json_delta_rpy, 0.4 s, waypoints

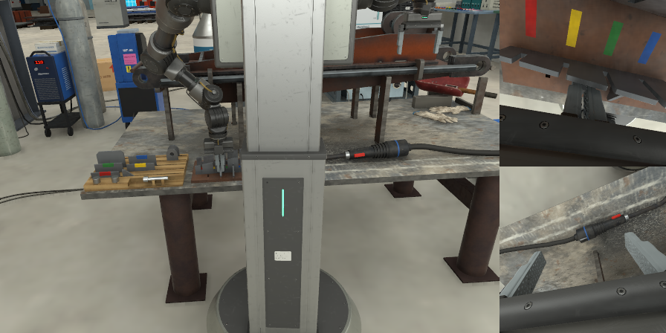R 356 -462 463, 0 0 -100, 0 100 0, 110. L 301 242 41, 0 0 -100, 13 -99 0, 5. Base. Camera -1046 3 678, 90 8 -42, 8 -100 -4

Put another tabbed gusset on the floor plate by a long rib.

{"right": {"position": {"x": -0.1, "y": 0.1, "z": 0.1}}, "left": {"position": {"x": 0.1, "y": -0.1, "z": -5.1}, "grip": 0.20}}
